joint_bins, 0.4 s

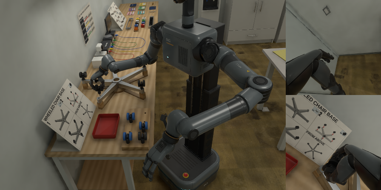R joints -11 32 2 119 5 -81 50, 470 -434 155, 0 1 -100, 77 -64 -1, 45, tips 16 16 124, 26 77 125, 6 77 125, -13 42 57. L joints 28 83 -31 91 -104 50 -164, 594 379 245, 0 0 -100, -100 0 0, 96, tips 17 13 122, 29 -106 123, 6 -107 125, -18 -107 121. Torso joints 787. Base. Camera 916 840 1032, -43 -68 -60, -80 59 -9

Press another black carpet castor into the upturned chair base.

131 130 132 116 133 137 124 80 128 128 128 128 128 128 128 128 128 128 128 128 128 128 128 128 128 128 128 255 128 128 128 128 128 128 128 128 128 128 128 128 128 128 128 128
